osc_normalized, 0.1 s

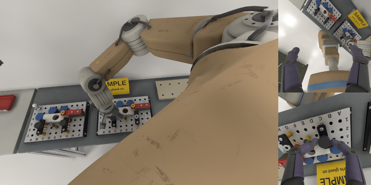R 300 -126 89, 0 -1 -100, 86 51 0, 30, tips 0 -24 147, 0 22 146. L 402 77 527, 0 0 -100, 0 -100 0, 126, tips 0 75 146, 0 -74 147. Base. Head -49 60. Camera 60 -51 722, 33 -37 -87, -75 -66 0

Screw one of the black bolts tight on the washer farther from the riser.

[0.000, 0.000, 0.000, -0.004, 0.005, 0.334, 0.35, 0.000, -0.013, -0.003, 0.000, 0.011, 0.000, -0.001, -0.002, 0.001, 0.000, 0.000, 0.000, -1.00, 0.000, 0.000, 0.000, 0.000, 0.000, 0.000, 0.000, 0.000, 0.000, 0.000, 0.000]
